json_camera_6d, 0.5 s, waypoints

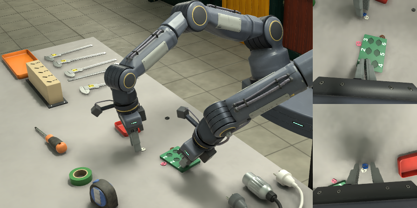R -61 119 1467, 17 86 49, -30 -43 85, 27. L 79 159 1368, -34 55 76, 68 -41 60, 3. Camera 805, -6 -88 -46
{"right": {"position": [-0.061, 0.119, 1.467], "rotation": [-0.938, 0.291, -0.190, -0.304, -0.425, 0.852], "gripper": 0.027}, "left": {"position": [0.079, 0.159, 1.368], "rotation": [-0.648, -0.725, 0.232, 0.680, -0.415, 0.604], "gripper": 0.003}}

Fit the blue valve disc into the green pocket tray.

{"right": {"position": [-0.063, 0.127, 1.471], "rotation": [-0.934, 0.292, -0.208, -0.321, -0.422, 0.848], "gripper": 0.027}, "left": {"position": [0.079, 0.162, 1.369], "rotation": [-0.652, -0.721, 0.236, 0.679, -0.417, 0.604], "gripper": 0.007}}
